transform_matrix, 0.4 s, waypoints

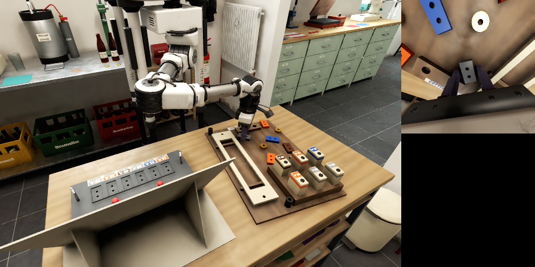R 563 109 28, 0 0 -100, 60 -80 0, 40. Base. Camera 1094 -418 579, -69 41 -60, 51 86 -1
matrix: 0.797 0.605 -0.001 0.563 0.605 -0.797 0.001 0.109 0.000 -0.002 -1.000 0.028; gripper: 0.040
base: 0.000 0.000 0.000

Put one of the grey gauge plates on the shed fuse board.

matrix: 0.796 0.605 0.000 0.563 0.605 -0.796 0.001 0.109 0.000 -0.001 -1.000 0.027; gripper: 0.000
